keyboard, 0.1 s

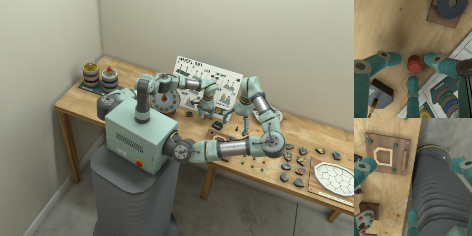R 401 1098 1103, -1 100 0, -67 0 -74, 110, tips 0 -63 147, 54 31 147, -54 31 147. L 298 1385 1441, -1 100 0, -63 0 78, 38, tips 0 27 147, 23 -13 146, -23 -13 147. Base. Camera 1409, 7 70 71, 100 -10 0

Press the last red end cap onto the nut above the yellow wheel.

L> f1 x1
